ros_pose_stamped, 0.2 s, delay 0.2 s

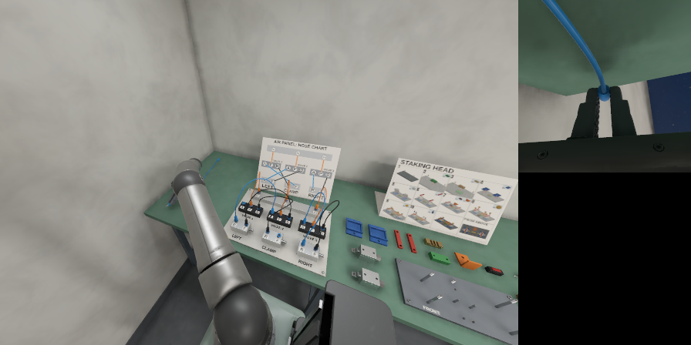R 628 -304 41, 27 69 -66, -93 36 0, 11. Base. Head -67 39. Camera -33 71 729, 31 -71 -63, -92 -40 0
pose: {position: {x: 0.6281, y: -0.3044, z: 0.0411}, orientation: {x: -0.515, y: 0.753, z: 0.230, w: 0.339}}
gripper: {position: 0.0109}
base: {forward: 0.0000, left: 0.0000, turn_left: 0.000}
head: {pan: -1.161, tilt: 0.680}

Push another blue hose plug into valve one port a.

pose: {position: {x: 0.6049, y: -0.2676, z: 0.1249}, orientation: {x: -0.540, y: 0.787, z: 0.169, w: 0.246}}
gripper: {position: 0.0004}
base: {forward: -0.0002, left: -0.0001, turn_left: 0.000}
